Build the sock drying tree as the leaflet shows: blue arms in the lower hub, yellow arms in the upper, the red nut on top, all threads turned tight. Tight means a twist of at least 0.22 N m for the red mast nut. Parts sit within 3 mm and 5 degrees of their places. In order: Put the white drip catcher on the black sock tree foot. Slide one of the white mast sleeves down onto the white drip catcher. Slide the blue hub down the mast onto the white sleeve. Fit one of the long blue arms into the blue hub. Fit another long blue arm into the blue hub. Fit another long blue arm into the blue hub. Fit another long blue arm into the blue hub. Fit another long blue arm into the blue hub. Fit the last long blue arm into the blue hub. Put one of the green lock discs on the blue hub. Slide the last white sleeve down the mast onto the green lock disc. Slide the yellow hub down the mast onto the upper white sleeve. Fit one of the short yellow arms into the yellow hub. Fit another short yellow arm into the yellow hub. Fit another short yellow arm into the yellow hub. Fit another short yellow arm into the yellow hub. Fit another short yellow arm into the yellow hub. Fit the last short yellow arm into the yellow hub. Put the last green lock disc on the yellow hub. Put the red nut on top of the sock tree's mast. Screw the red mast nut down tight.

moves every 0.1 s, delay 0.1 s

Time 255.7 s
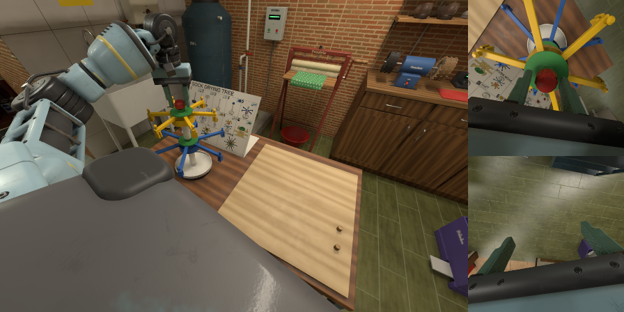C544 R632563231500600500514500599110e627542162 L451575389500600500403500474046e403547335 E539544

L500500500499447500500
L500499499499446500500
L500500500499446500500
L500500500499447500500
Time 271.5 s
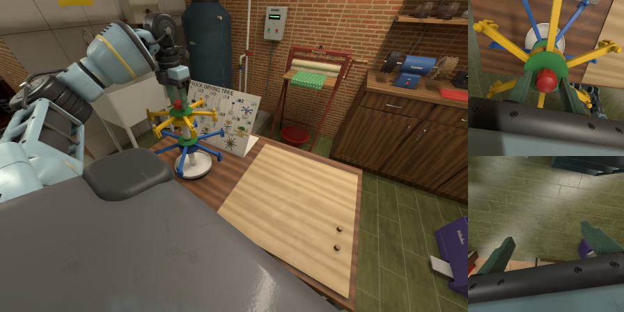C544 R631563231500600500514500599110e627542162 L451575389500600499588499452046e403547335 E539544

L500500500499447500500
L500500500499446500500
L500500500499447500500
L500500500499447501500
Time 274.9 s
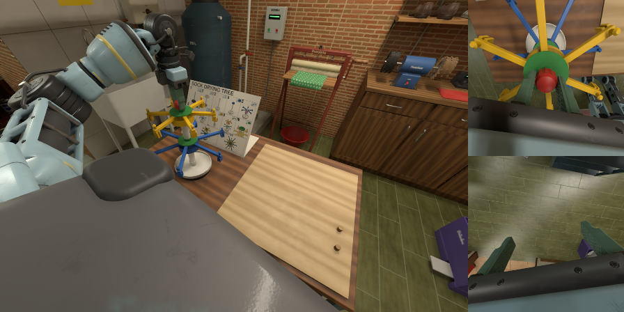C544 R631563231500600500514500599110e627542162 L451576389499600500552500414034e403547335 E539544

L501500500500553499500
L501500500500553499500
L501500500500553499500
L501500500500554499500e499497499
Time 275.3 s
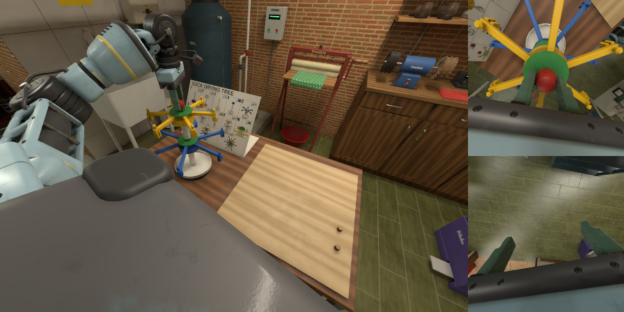C544 R631563231500600500514500599110e627542162 L451576389499600500485499401034e403547335 E539544

L501500500500553499500
L501500500500553499500
L501500500501553498500
L501500500500553498500
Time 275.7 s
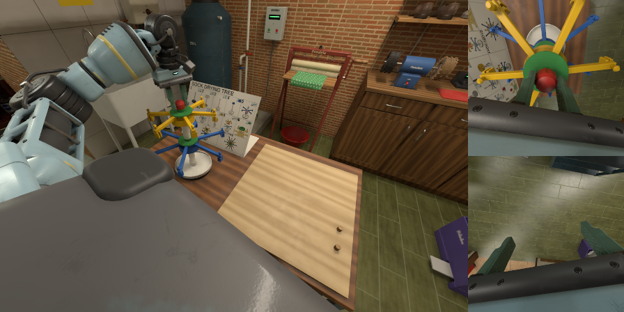C544 R632563231500600500514500599110e627542162 L451576389499600499419499441034e403547335 E539544

L501500500500553498500
L501500500500552498500
L501500500500545498500
L501500500500535498500
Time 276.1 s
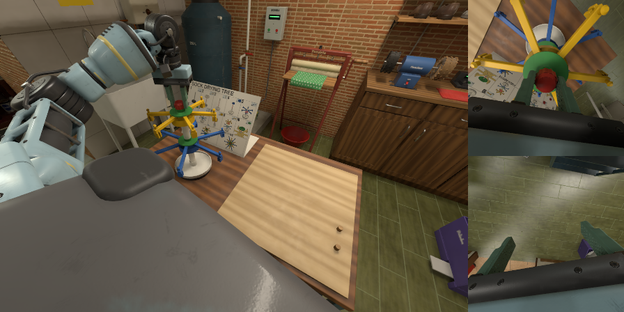C544 R632563231500600500514500599110e627542162 L451576389499600499401499515034e403547336 E539544

L501500500500519498500
L501500500500507498500
hold
hold
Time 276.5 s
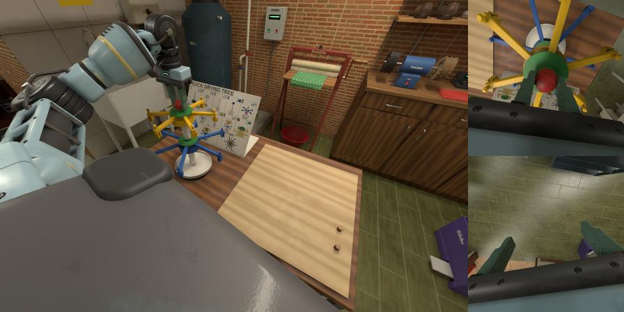C544 R632563231500600500514500599110e627542162 L451576389499600500412499547034e403547336 E539544

L500500500500500498512
hold
hold
hold
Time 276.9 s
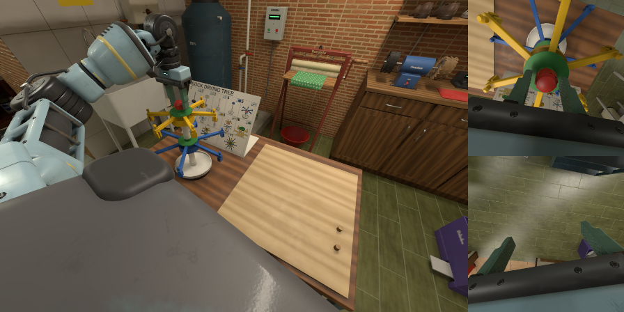C544 R632563231500600500514500599110e627542162 L451576389500600500412500547046e403547335 E539544

L500500500500497500500
L500500500500486500500
L500500500499474500500e500497500
L500500500499461500500
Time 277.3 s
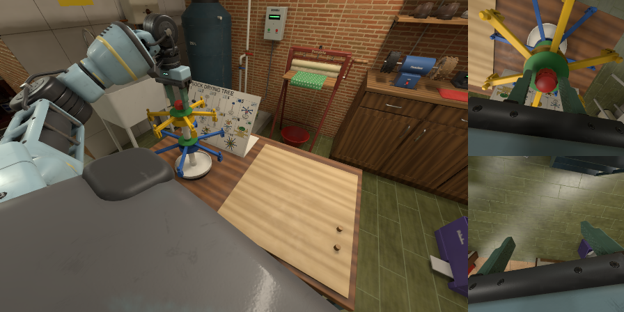C544 R632563231500600500514500599110e627542162 L451576389500600500408500539046e403548335 E539544

L500500500499451500500
L500501499499448500500
L500500500499447500500
L500500500499447501500
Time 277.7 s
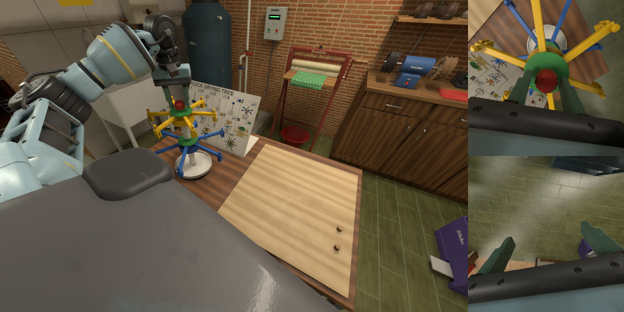C544 R632563231500600500514500599110e627542162 L451576389501600499403500474046e403547335 E539544

L500500500499446501500
L500500500500447500500
L500500500500447500500e498497499
L500500500499447500500
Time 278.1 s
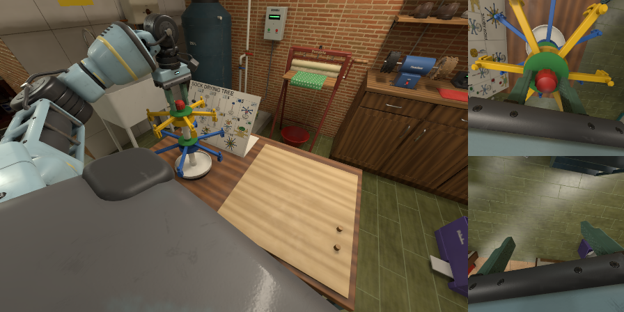C544 R632563231500600500514500599110e627542162 L451576389500600499451500413046e403547335 E539544

L500500500499447500500
L500500500500447500500
L500500500500447500500
L500500500499447500500
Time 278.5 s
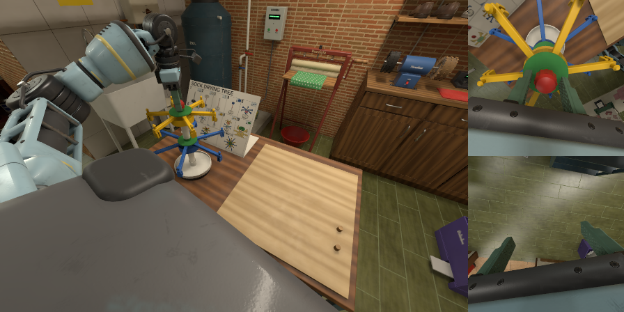C544 R631563231500600500514500599110e627542162 L451576389500600500528500404046e402547335 E539544

L500500500499447500500
L500500500499447500500
L500500500499447500500
L500500500499447501500
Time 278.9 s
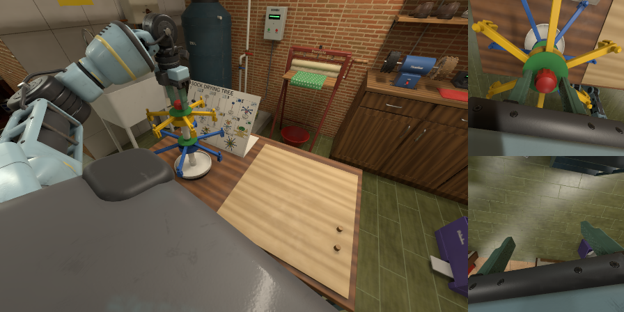C544 R631563231500600500514500599110e627542162 L451576389501600500588499452046e402547335 E539544

L500500500499447501500e500496500
L500500500499447500500
L499499500500446500500
L500500500499447500500
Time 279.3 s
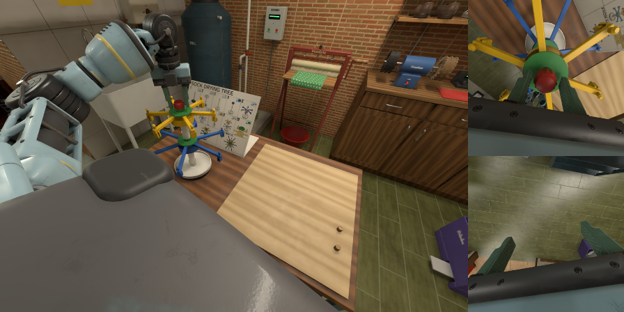C544 R631563231500600500514500599110e627542162 L451575389500600499592500539046e402546335 E539544

L500501500499447500500
L500501500499447500500
L500500500499448501500
L500499500499456501500
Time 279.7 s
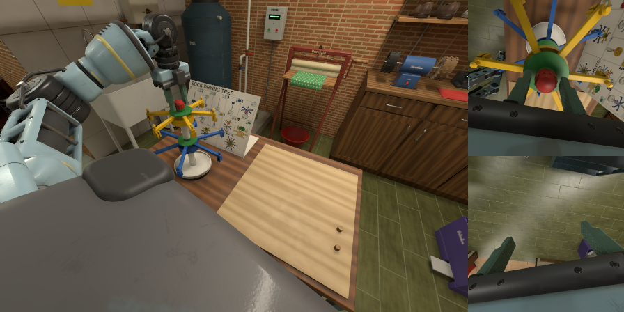C544 R631563231500600500514500599110e627542162 L450576389501600500546500589046e402547335 E539544

L500500500500466500460
L500500500500481500460
L500500500500493500460
L500500500500499500490
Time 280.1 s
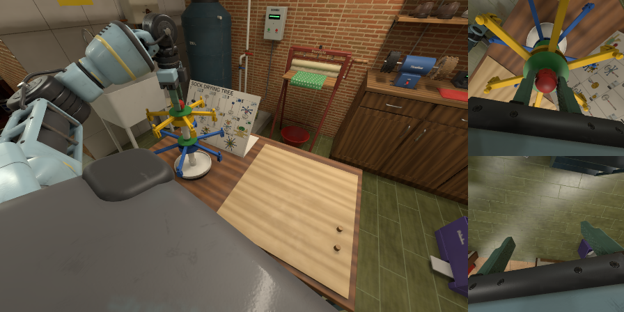C544 R631563231500600500514500599110e627542162 L451576389500600500497500600034e402547335 E539544

L500500500500500500490
L500500500500501500490
hold
hold
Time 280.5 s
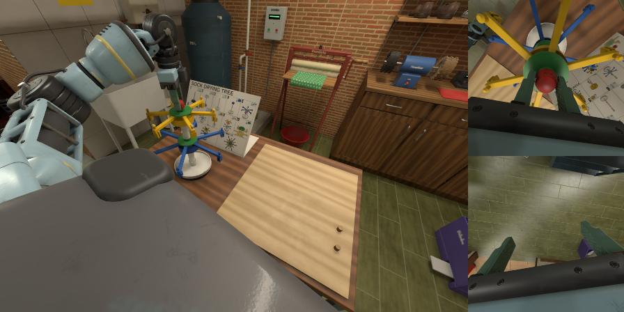C544 R631563231500600500514500599110e627542162 L450576389500600500497500600034e402547335 E539544

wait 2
L500500500500513500500
L500500500500529500500
L500500500501542500500
L500500500501551500500
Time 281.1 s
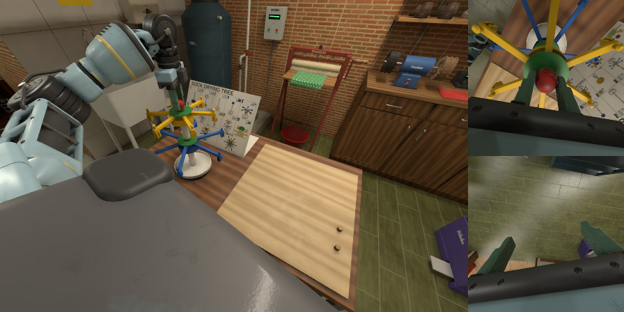C544 R631563231500600500514500599110e627542162 L450576389500600499517501599034e403547335 E539544

L500500500501555499500e499497499
L500500500501555499500
L500500500501555499500
L501500500501556499500
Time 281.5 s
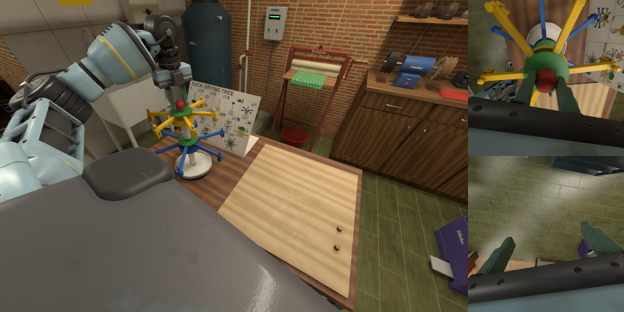C544 R632563232500600500514500599110e627542162 L451576389499600499582501558034e403547335 E539544

L501500500501556499500
L501500500501555498500
L501500500501555498500
L501500500501556498500
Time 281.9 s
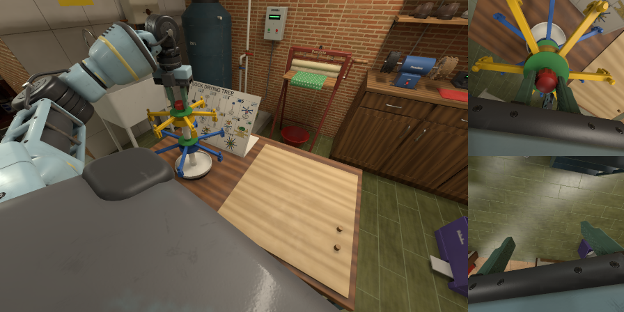C544 R632563232500600500514500599110e627542162 L451576389499600499598501479034e403547336 E539544

L501500500501556498500e497497498
L501500500501556498500
L501500500500555498500
L501500500500554499500
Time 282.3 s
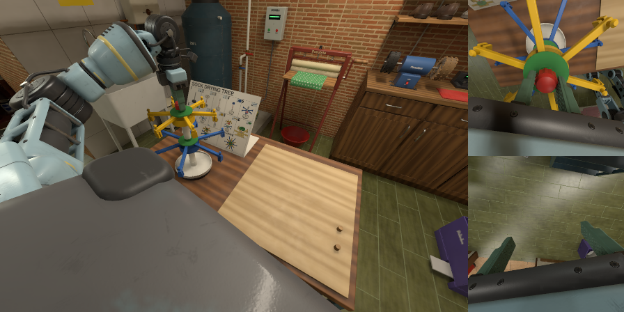C544 R632563232500600500514500599110e627542162 L451576389499600500551500414034e403547335 E539544

L501500500500547499500
L501500500500537499500
L501500500500531499500
L501500500500529499500
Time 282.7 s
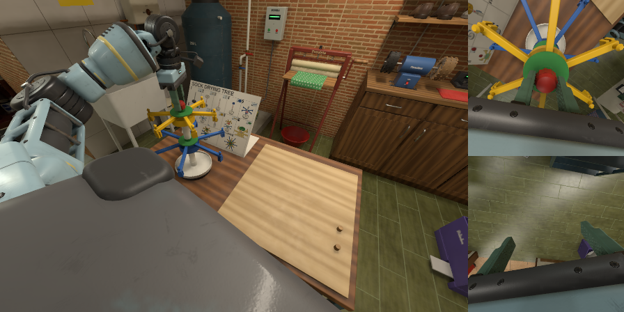C544 R632563232500600500514500599110e627542162 L451576389499600500484499401034e403547335 E539544

L501500500500528499500
L501500500500528499500
L501500500500527499500
L501500500500527499500
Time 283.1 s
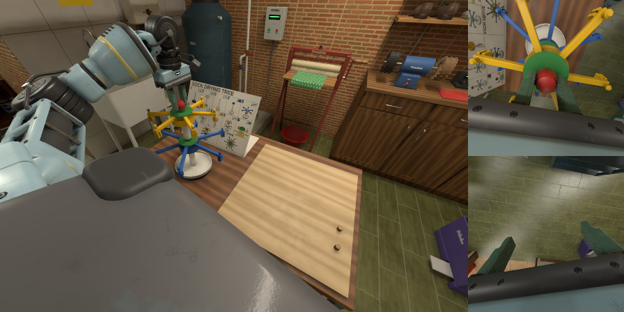C544 R632563232500600500514500599110e627542162 L451576389499600499441499419034e403548336 E539544

L501500500500528498500
L501500500500528498500
L501500500500528498500
L501500500500527498500e497497498
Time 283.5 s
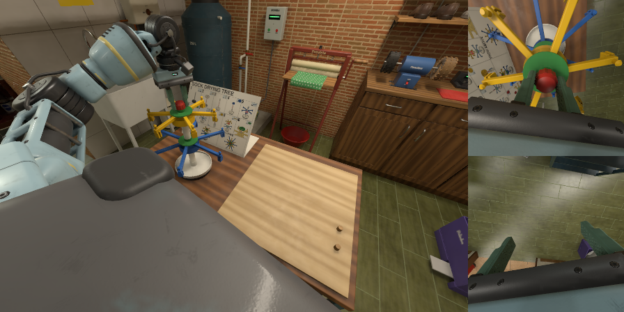C544 R632563232500600500514500599110e627542162 L451576389499600499414499449034e403548336 E539544

L501500500500521498500
L501500500500514498500
L501500500500511498500
L500500500500499500500
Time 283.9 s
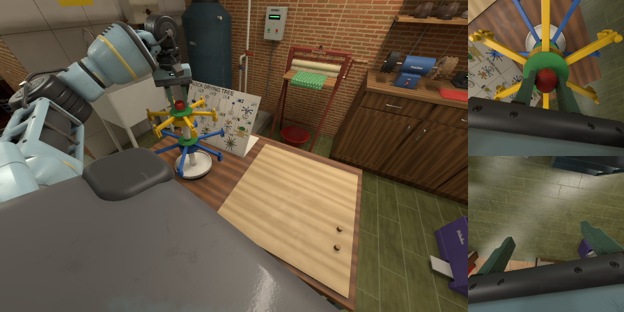C544 R632563231500600500514500599110e627542162 L451576389499600499404499472034e403547335 E539544

hold
L500500500500496500500
hold
hold
L500500500500498500517
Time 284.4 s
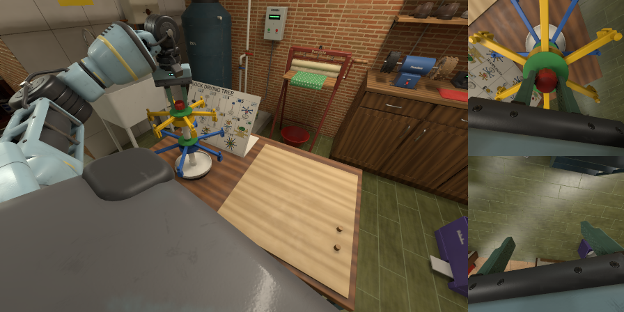C544 R632563231500600500514500599110e627542162 L451576389499600499404499472034e403547335 E539544

hold
hold
hold
hold
hold
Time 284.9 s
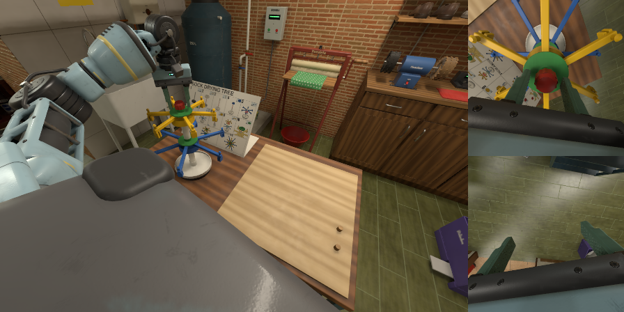C544 R632563231500600500514500599110e627542162 L451576389499600499404499471051e403547335 E539544

L500498500
L500489500
L501478499500500500529
L506472496e508488504
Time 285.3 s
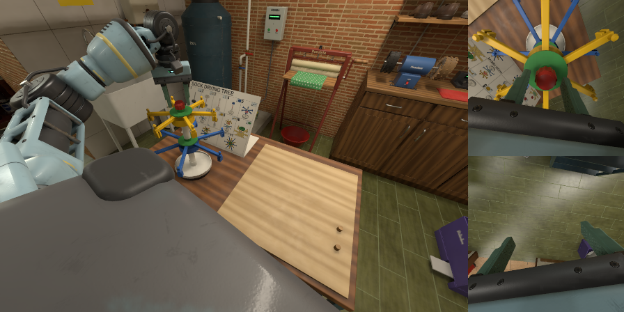C544 R632563231500600500514500599110e627542162 L451573389499600499405499470052e404546336 E539544

L511470492500499500500e506480502
L517474487500498500500e507478502
L529486479500498500500e508487503
L539494473500498500500e511492505
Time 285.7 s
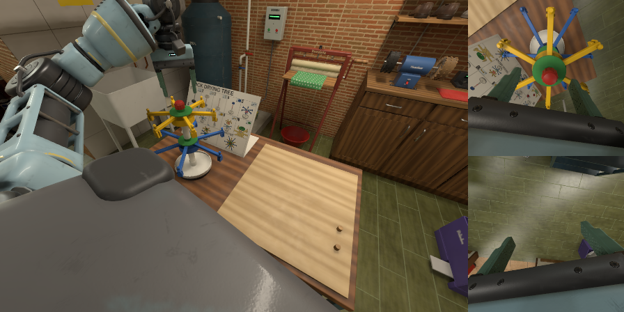C544 R632563232500600500514500599110e627542162 L459561384499600500405499468080e407538337 E539544

L542501470
L542499470500498500500
L541500470
L536501473499498500500
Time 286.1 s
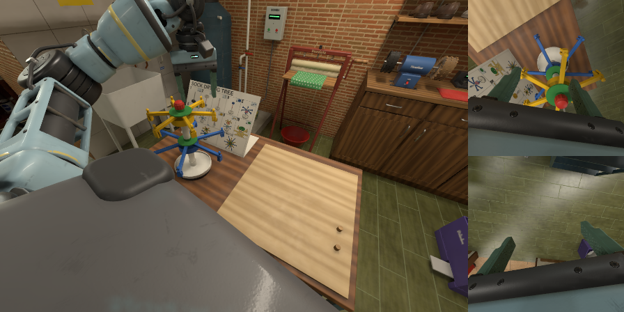C544 R631563231500600500514500599110e627542162 L475561372498600500406499466080e412537339 E539544

L527500480e515493505
L518500487e509492502
L508500494
hold
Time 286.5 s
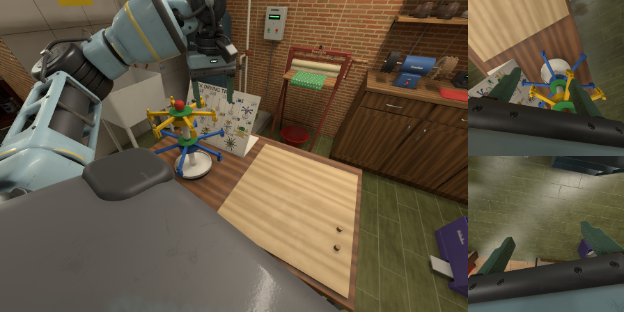C544 R631563231500600500514500599110e627542162 L485561365498600499406498465080e418534342 E539544

hold
hold
hold
hold
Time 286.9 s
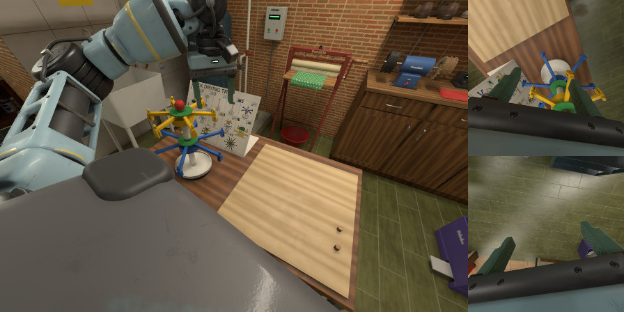C544 R632563231500600500514500599110e627542162 L486561365499600499406498465080e418534342 E539544

hold
hold
hold
hold
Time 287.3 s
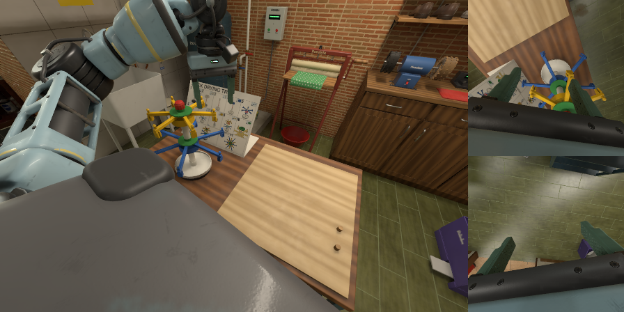C544 R632563231500600500514500599110e627542162 L486561365499600499406498465080e418534342 E539544

hold
hold
hold
hold
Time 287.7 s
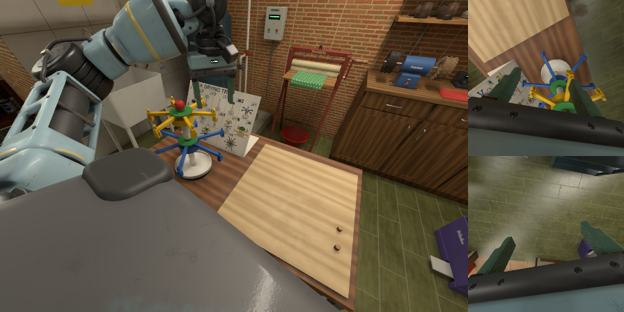C544 R632563231500600500514500599110e627542162 L486561365499600499406498465080e418534342 E539544

done
